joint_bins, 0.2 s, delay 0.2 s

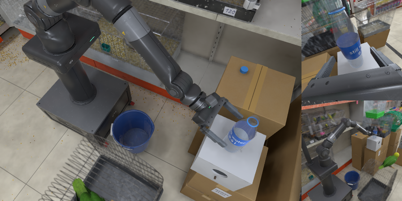R joints 7 50 -3 78 -3 -17 5, 934 -132 937, 92 -14 -37, -15 -99 -1, 110. Camera 837 -477 1579, -25 44 -86, 89 46 -2

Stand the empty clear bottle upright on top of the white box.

125 113 124 152 126 119 131 255
